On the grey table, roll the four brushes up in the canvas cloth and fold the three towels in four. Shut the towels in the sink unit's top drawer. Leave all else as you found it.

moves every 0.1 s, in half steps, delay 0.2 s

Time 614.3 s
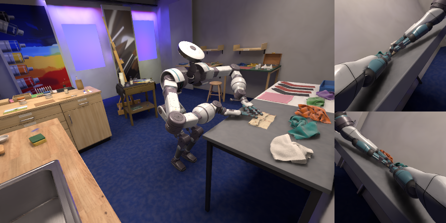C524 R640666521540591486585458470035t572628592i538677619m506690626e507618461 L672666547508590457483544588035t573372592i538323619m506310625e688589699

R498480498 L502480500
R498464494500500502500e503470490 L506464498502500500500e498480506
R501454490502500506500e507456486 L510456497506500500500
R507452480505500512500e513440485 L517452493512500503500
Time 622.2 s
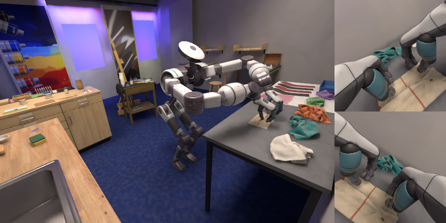C524 R669639490508599509574501433013t521541653i530575654m506575655e536585459 L691638511488599494448499585013t521459653i530425655m506425654e701562650

R500520500 L500522498
R500520498 L500520498
R502520498 L502520498
R502518498e498504500 L502520498e500502494
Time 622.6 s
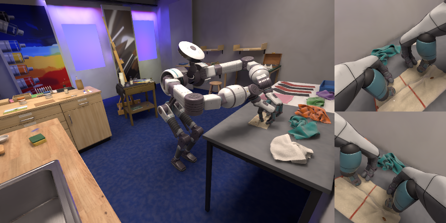C524 R669644490508599510574501433013t521541653i530575654m506575655e536588460 L692643510488599494448499585013t521459653i530425655m506425654e701564649

R502512500
hold
R500502500502500500500m500501500
R500502500
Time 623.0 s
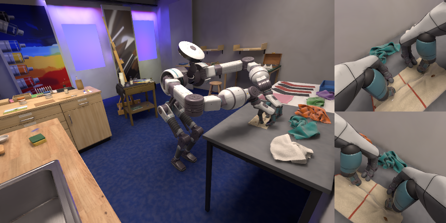C524 R669647489508599509574501433013t521541653i530575654m506574654e536589460 L692647510488599494448499585013t521459653i530425655m506425654e702565648

hold
Rt500498500i500502501m500503501 Lt500501500i500499500m500499500
R498502502t500494500i500505501m500508501 L500500502t500505500i500495500m500495500
R496502504t500491500i500508500m500512500 L498502504t500508500i500492500m500492500
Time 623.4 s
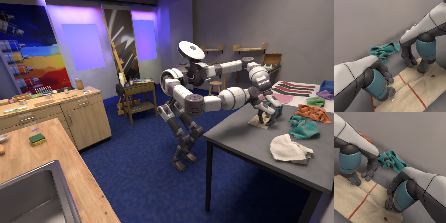C524 R669647489508599510574501433013t521541653i530575654m506575654e536589460 L692647510488599494448499585013t521459653i530425655m506425654e702565648

R496502506t500490500i500510500m501517501 L498502506t500510500i500490500m500490500
R496502504t500491500i500509500m501517500 L496500506
R496502504m500513501 L498500504m500494501
R496502504 L498500504
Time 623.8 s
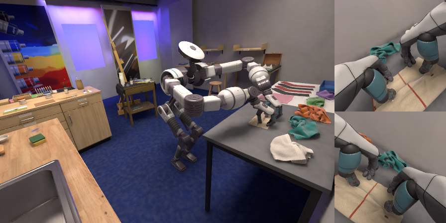C524 R669647490508599510574501433031t521533653i530584655m506585654e536590460 L691647511488599494448499585028t521466653i530417655m506418654e701565648

R496502506 L498502504m500499500
R496502506m500502501 L498502504
R496502504m500500501 L498502504m500501500
R496502504m500498501 L498502504m500502500
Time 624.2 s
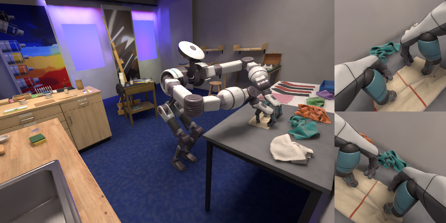C524 R668647491508599510574501433045t521527653i530589655m506596654e535590459 L691646512488599494448499585037t521470653i530414655m506412655e701565649

Rt500502500i500498500m500502500 L498502504
Rt501506499i500495499m500499499
Rt501511498i500493498m500496499
Rt501511498i500493498m500495499
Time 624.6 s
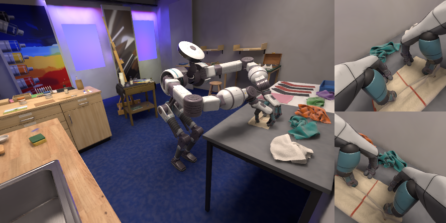C524 R667647492508599510574501433045t521528653i530588655m506598655e535590459 L690647513488599494448499585036t521470653i530414655m506413654e701566650

Lm500501500
Rt500504499i500497500m500496500
Rt499488502i500509502m499494501
Rm499494501
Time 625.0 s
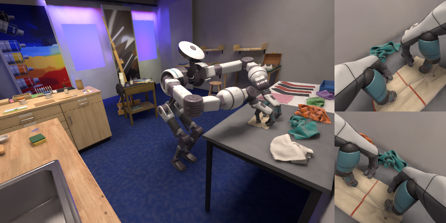C524 R667647492508599510574501433028t523539651i530580653m506594653e535590459 L690647513488599494448499585036t521470653i530414655m506413654e701566650

Rm499494501 Lm500502500
hold
Rm500497500
R498504502t500499500 Lt500501500i500499500m500499500
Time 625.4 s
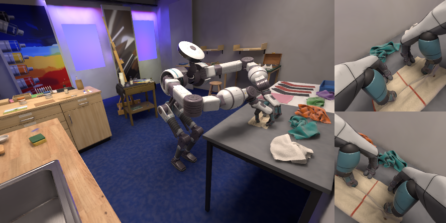C524 R667647492508599510574501433040t522528653i530589655m505589655e535590459 L690647513488599494448499585036t521470653i530414655m506414654e701566650

Rt500496500i500504500m500502500 L498502502t500505500i500495500m500495501
R496504504t500495500m501504500 Lm500493501
R496504504m501505500 L498502504t500504500m500493501
R496502504t500498500 L498502504m501493501
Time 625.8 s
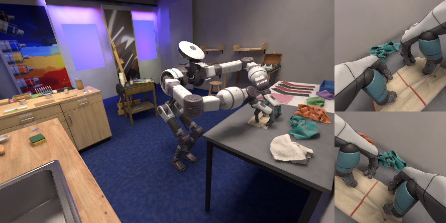C524 R667647492508599510574501433044t521525653i530591655m505589655e535590459 L690647513488599494448499585041t521473653i530411655m506413654e701566650

R498502504m500503500 Lm501494500
R498502504m500503500 L498502502
Lm500497500
hold
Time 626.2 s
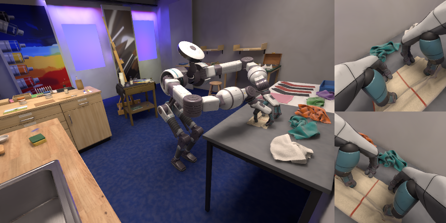C524 R666647493508599510574501433050t521523653i530593655m506594654e534590459 L690647514488599494448499585047t521475653i530409655m507407654e701566651

hold
R502496498t500504500i500496500m500497500 L502496498t500496500i500505500m499502501
R502492496500500500500t500507500i500492500m500494500 L504490496t500495500i500507500m499506501
R504492496498500498500t500510500i500490500m500490500 L504492496498498500500t500495500i500506500m500510500
R504496496496500496500t500504500i500494500m500490500 L502496496496498498500t500496500i500506500m500506500
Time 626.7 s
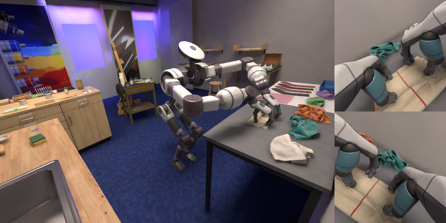C524 R666646492508599510574501433044t521526653i530589655m506591654e534590459 L690646513488599494448499585041t521472653i530413655m506408655e701565651

R504500498494500496500t500503500i500496500m500496500e500494500 L500502496494500496500t500496500m500506500
R504500496494500496500t500503500m500497500 L502502496494500496500t500496500m500504500
R504500496494500496500t500499500m499500500 L502502496494500496500t500496499i500505499m500503499
R504502496496500496500t501512497i500491498m500495499 L502500496496500496500t501484496i500511497m500506498
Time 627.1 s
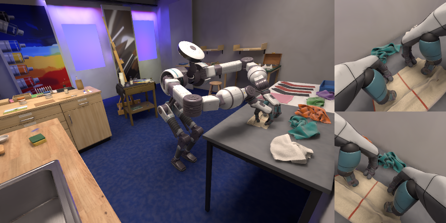C524 R667646492510599507574497433031t522532653i530582655m506583654e534589459 L690645513490599491447503585030t521468653i530418655m506416655e701566651

R502504498t500501500i500499500m500499500 L500502498t500501500i500499500m500501500
R500508500t500504500i500498500m500499500 L500506498t500503502
R500510500498500500500t499497502i500504501m500501501 L500510500t499507502
R500508500t500498500 L500510500
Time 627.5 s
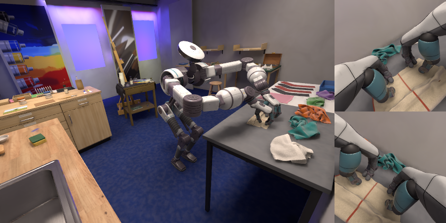C524 R668646491512599505574494433022t522537652i530578654m506580654e534590459 L691646512492599489447505585019t522461652i530423654m506420654e701567652

R500504500t500498500
hold
Rt499498501 Lt500501500
Rt499497501
hold
R502498500 L502498500
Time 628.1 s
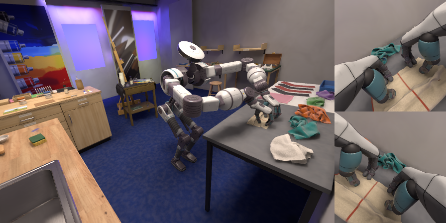C524 R667647491513599504574493433024t522536653i530581655m506581655e534590459 L690647512492599489447505585025t521465653i530419655m506419654e702567652

R502494498t499496501 L502492498
R507494492 L506492494e500492498
R509498489t500500499 L509496491e500490494
R507506490 L507506492
R504508496t500502500 L502510494
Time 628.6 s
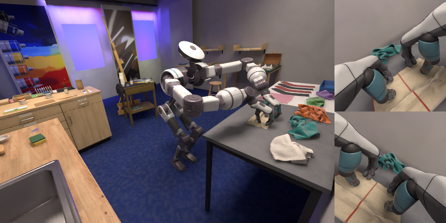C524 R668646490512599504574494433028t521533654i530581655m506581655e535590459 L691646511492599489447505585026t521465653i530419655m506419654e702566651

R500508500t500501500
hold
R500506500 L500504500
hold
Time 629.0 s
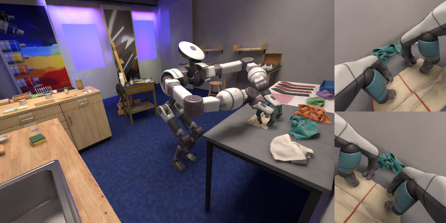C524 R669647489513599504574493433026t521535653i530581655m506581655e535591459 L692647510492599489447505585026t521466653i530419655m506419654e702567650

Rt501501500i500497500m500498500 Lt501499500i500502500m500502500
Rt500504500i500494500m500494500 Lt500495500i500506500m500505500
Ri500494500 Lm500505500
Rt500505500i500494500m500494500 L500504500i500506500m500505500
Rt500505500i500494500m500494500 Lt500495500i500506500m500505500
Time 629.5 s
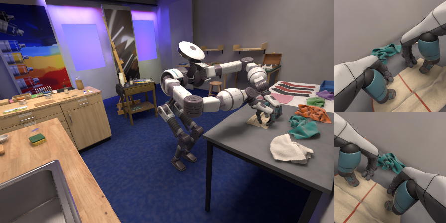C524 R669647490512599504574494433019t521536653i530576655m506576655e535591459 L692647511492599489447505585019t521463653i530424655m506423655e702567650

R500506500t500505500i500494500m500494500 Li500506500m500505500
Rt500506500i500493500m500494500 Lt500495500i500506500m500505500
Rt500506500i500493500m500494500 Lt500495500i500506500m500506500
Rt500507499i500493499m500494499 Lt500495500i500507500m500506500
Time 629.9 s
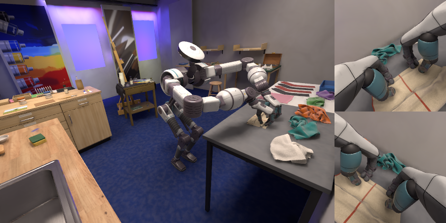C524 R669647490512599504574494433010t521540654i530569655m506570655e535591459 L692647510492599489447506585009t521459653i530430655m506427655e702567650

Rt500506499i500494498m500493499 Lt500495500i500507499m500506499
Rt500505500m500494500 Lt500495500m500507499
Rt500505500i500497499 Lt500495500m500506500
Rt501506500 Lt500494499m500505500
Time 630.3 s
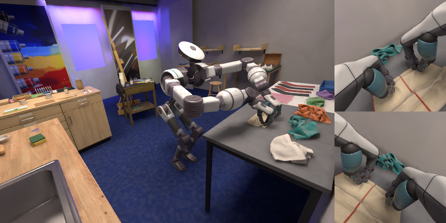C524 R669647489513599504574493433000t521545653i530563655m506564655e535591459 L692647510492599488447506585000t521453654i530437655m506433655e702567650

Rt501508499m500497499 Lt500493499
Lt501494498i500504498
Rt501510497i499494498m500496498 Lt502488496i499509497m501504498
Rt502516495i499489496m501494497 Lt503482494i499513495m501506497
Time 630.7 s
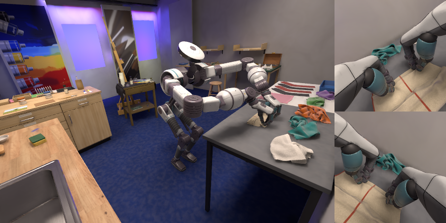C524 R669647489513599504574493433000t521548654i530564655m505562655e535591459 L692647510492599488448506585000t520451654i530437655m506437655e702567650

Rt503520492i499486494m501493496 Lt503481493
Ri499486495 Li499513495
Rt502519493
hold
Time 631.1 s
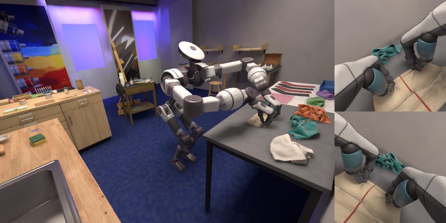C524 R669647489513599504574493433000t521550653i531563655m506561654e535591459 L692647510492599489447506585000t520449653i530439655m506437655e702567650

Re498492500 L498506502
R498504502
hold
R498504502 L498506502
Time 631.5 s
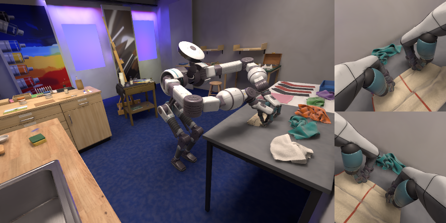C524 R669647489513599504574493433000t521551653i531562655m506561654e535590459 L692647511492599489447506585000t520449653i530439654m506437655e702566650

hold
R500504502
L498506502
R498504502
L498506504
R498504502
L498506502
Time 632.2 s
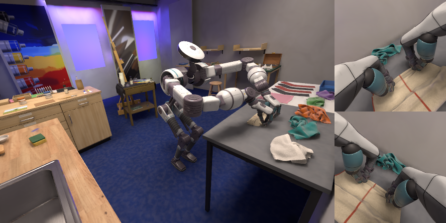C524 R669647490513599504574493433000t521551653i531562655m506561654e535590459 L692647511492599488448506585000t520449653i530439654m506437655e702566650

L498506502
R500504502
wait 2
R498500502 L498500502
R498494504 L498496504
R498490502 L498490504m500506497
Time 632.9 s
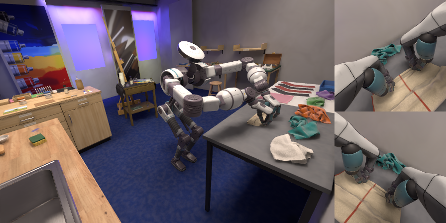C524 R668647490512599504574493433000t521551653i531562655m506561654e535590459 L691647511492599489448506585000t520449653i530439654m506437655e702566651

R498486502 L500486502
R498486502t502513496i499492497m501495498 L500486502t503487496i500509497m500505498
R500488502t501508497i499495498m501497499 L498488502t503491498i500506498m501503499
R500494500
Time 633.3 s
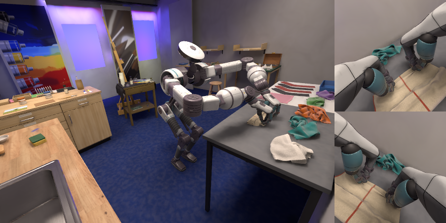C524 R668645491513599504574493433000t521551653i531562655m506561654e534589459 L691645512492599489447505585000t520449653i530439654m505437655e701566651

R500498500t501509497 L500498500
Rm500497499 Lt502490497m500503498
hold
hold
R500498500 L500498500498500500500
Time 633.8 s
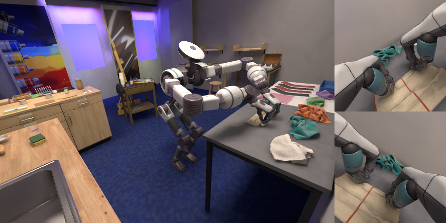C524 R668644491513599504574493433000t521549653i530561654m506560654e534588459 L691643512492599489447505585000t520450654i531439655m506437655e701565652

R496492504498500498500 L498492504496500498500
R491484509496500496500 L493486508496500496500
R489478511494500496500 L491484511494500496500
R489478511494500496500 L489482511494500496500
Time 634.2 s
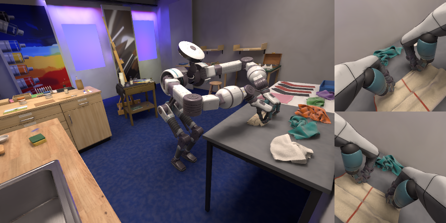C524 R667642492514599503574492433000t521549653i530561654m506560654e534588459 L690642512493599487447508585000t520450654i531439655m506437655e701566654

R489482511 L489484511494500496500
R489484513496500498500 L491486511494500496500
R489484515494500496500e494488498 L489488513494500496500
R487486517494500496500e494488498 L489488515494500496500
